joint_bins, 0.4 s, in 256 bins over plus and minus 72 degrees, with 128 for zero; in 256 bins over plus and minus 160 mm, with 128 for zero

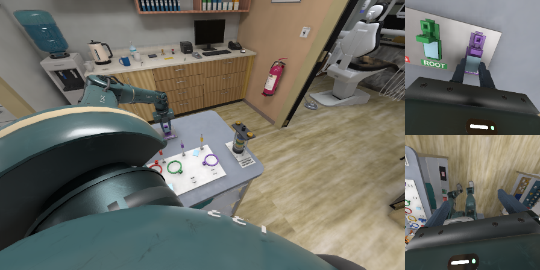R joints 133 56 -105 118 -59 98 -119, 351 -224 408, 0 0 -100, 0 -100 0, 110. L joints 74 78 -109 56 -72 59 44, 355 660 51, -1 1 -100, 94 -35 -1, 30. Torso joints 483. Base. Head 46 44. Camera 86 60 595, 50 52 -69, 72 -69 0

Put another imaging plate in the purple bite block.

128 128 128 128 128 128 128 255 126 126 128 124 130 127 126 60 128 128 128 128 128 128
